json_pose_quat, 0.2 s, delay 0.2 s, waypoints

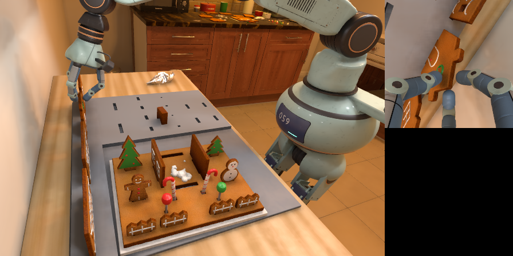R 745 -145 133, 31 8 -95, 95 0 31, 22, tips 0 -19 146, 17 10 147, -17 10 147. Base. Camera 706 514 447, -36 -75 -55, -92 37 10
{"arm": {"position": [0.745, -0.145, 0.133], "rotation": [0.082, 0.693, 0.703, 0.140], "gripper": 0.022, "thumb": [0.000, -0.019, 0.146], "index": [0.017, 0.010, 0.147], "middle": [-0.017, 0.010, 0.147]}, "base": [0.000, 0.000, 0.000]}

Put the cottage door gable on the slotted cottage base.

{"arm": {"position": [0.744, -0.144, 0.122], "rotation": [0.082, 0.693, 0.702, 0.141], "gripper": 0.005, "thumb": [0.000, -0.010, 0.144], "index": [0.006, 0.004, 0.142], "middle": [-0.005, 0.003, 0.142]}, "base": [-0.001, 0.000, 0.000]}
